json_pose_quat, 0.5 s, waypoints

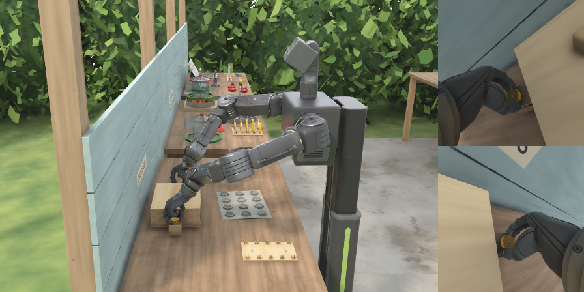R 564 -216 60, 0 0 -100, 76 -65 0, 31, tips 13 17 104, 20 61 106, 5 61 105, -8 33 56, -18 33 50. L 562 118 59, -1 0 -100, -97 -24 1, 27, tips 12 -19 104, 20 -60 105, 5 -58 105, -9 -34 55, -18 -33 50. Base. Camera 438 1704 882, -3 -95 -32, -100 3 0
{"right": {"position": [0.564, -0.216, 0.060], "rotation": [0.001, 0.909, 0.418, 0.001], "gripper": 0.031, "thumb": [0.013, 0.017, 0.104], "index": [0.020, 0.061, 0.106], "middle": [0.005, 0.061, 0.105], "ring": [-0.008, 0.033, 0.056], "little": [-0.018, 0.033, 0.050]}, "left": {"position": [0.562, 0.118, 0.059], "rotation": [0.001, 0.786, -0.618, -0.003], "gripper": 0.027, "thumb": [0.012, -0.019, 0.104], "index": [0.020, -0.060, 0.105], "middle": [0.005, -0.058, 0.105], "ring": [-0.009, -0.034, 0.055], "little": [-0.018, -0.033, 0.050]}, "base": [0.000, 0.000, 0.000]}

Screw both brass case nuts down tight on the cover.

{"right": {"position": [0.564, -0.215, 0.060], "gripper": 0.029, "ring": [-0.008, 0.033, 0.055]}, "left": {"position": [0.562, 0.119, 0.060], "rotation": [0.000, 0.448, -0.894, 0.000], "gripper": 0.006, "thumb": [0.014, -0.038, 0.100], "index": [0.019, -0.050, 0.103], "middle": [0.005, -0.050, 0.102], "ring": [-0.009, -0.035, 0.053], "little": [-0.017, -0.033, 0.047]}, "base": [0.000, 0.000, -0.001]}
